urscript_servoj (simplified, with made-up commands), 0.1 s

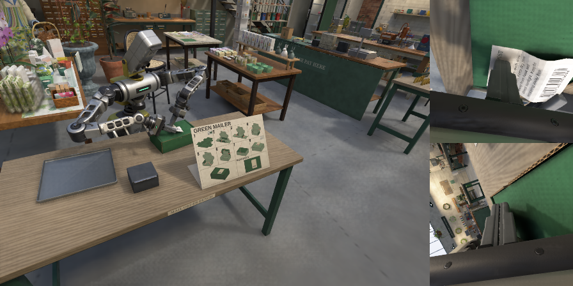R joints 60 63 -68 132 -134 35 123, 444 -81 111, 61 67 -42, -28 -32 -91, 0. L joints 107 28 -105 108 -59 54 142, 366 -28 97, -14 -48 -86, 96 -29 1, 0. Torso joints 297. Base. Camera 1245 -890 806, -44 70 -56, 82 57 7
right: servoj([1.0429, 1.0911, -1.1897, 2.3112, -2.3338, 0.6139, 2.1548])
right: rq_move(255)
left: servoj([1.8719, 0.4866, -1.8330, 1.8787, -1.0331, 0.9377, 2.4786])
left: rq_move(255)
set_torso([0.297])
set_base([0.000, 0.000, 0.0000])

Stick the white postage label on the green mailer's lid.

right: servoj([1.0532, 1.0964, -1.1870, 2.3123, -2.3149, 0.6157, 2.1470])
right: rq_move(218)
left: servoj([1.8670, 0.4817, -1.8412, 1.8762, -1.0393, 0.9367, 2.4808])
set_base([0.000, 0.000, -0.0001])
